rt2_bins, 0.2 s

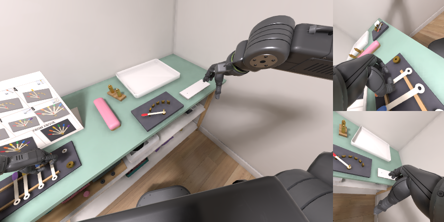R 421 -238 1074, 0 0 -100, 100 0 0, 81, tips 13 -10 103, 18 89 104, 3 90 105, -11 90 102, -24 88 86. L 321 418 860, 0 -1 -100, -56 83 -1, 6, tips 14 -26 91, 15 -53 92, 6 -36 62, -9 -33 56, -18 -33 50. Base. Camera 127 -13 1336, 63 -12 -77, -18 -98 0

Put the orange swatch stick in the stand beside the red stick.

0 128 128 128 128 128 128 0 128 128 128 128 128 128 128 128 128 128 128 128 128 128 128 128 129 124 128 128 128 236 128 128 128 128 128 128 128 128 128 128 128 128 128 128 128 128 128 128
